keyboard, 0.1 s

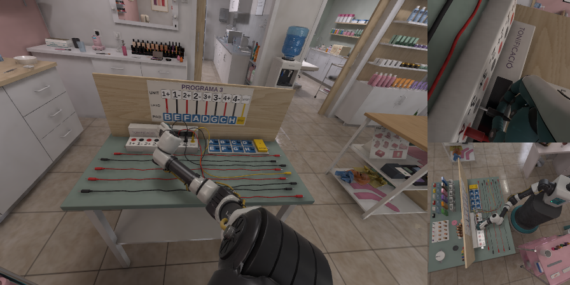R -159 498 697, 34 44 83, -93 0 38, 0, tips 18 36 106, 19 56 108, 7 45 62, -10 43 56, -22 41 51. Base. Head -62 34. Camera 574, 7 61 79, 99 -11 0

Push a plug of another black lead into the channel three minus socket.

> f1
